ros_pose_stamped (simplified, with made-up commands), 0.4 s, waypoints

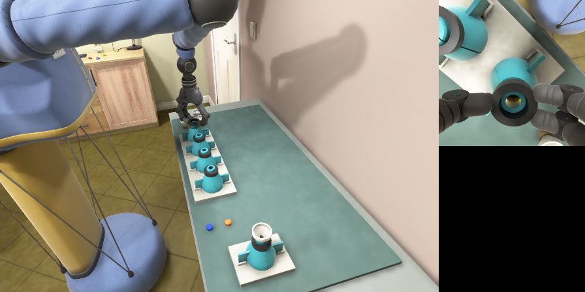R 561 39 108, 0 -1 -100, -71 70 -1, 39, tips 0 -31 158, 15 30 160, -15 31 159. Base. Camera 551 -953 668, 9 81 -58, 99 -16 -6
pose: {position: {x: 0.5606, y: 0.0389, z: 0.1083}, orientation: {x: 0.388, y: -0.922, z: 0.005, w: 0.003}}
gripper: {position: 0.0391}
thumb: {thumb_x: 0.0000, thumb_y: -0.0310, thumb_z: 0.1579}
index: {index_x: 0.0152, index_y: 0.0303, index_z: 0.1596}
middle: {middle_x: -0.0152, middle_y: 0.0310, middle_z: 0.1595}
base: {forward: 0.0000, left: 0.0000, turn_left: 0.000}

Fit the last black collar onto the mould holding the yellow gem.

pose: {position: {x: 0.5607, y: 0.0391, z: 0.0924}, orientation: {x: 0.388, y: -0.922, z: 0.004, w: 0.003}}
gripper: {position: 0.0245}
thumb: {thumb_x: 0.0000, thumb_y: -0.0242, thumb_z: 0.1553}
index: {index_x: 0.0152, index_y: 0.0237, index_z: 0.1575}
middle: {middle_x: -0.0152, middle_y: 0.0240, middle_z: 0.1574}
